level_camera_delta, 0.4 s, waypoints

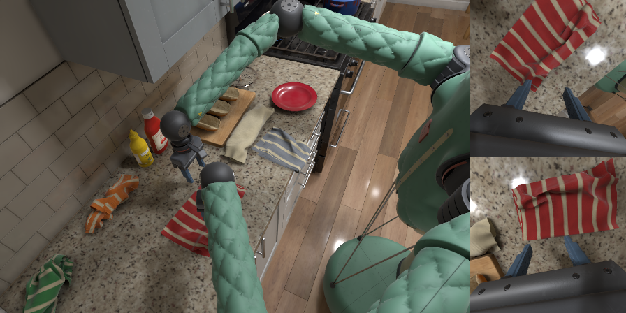R -200 808 621, 11 99 -5, -47 0 -88, 63. L -119 808 449, -12 99 7, 99 12 4, 64. Base. Camera 1366, -6 76 64, 100 8 0

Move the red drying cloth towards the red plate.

R481519484498500497500 L505518522508450498500 B500500500
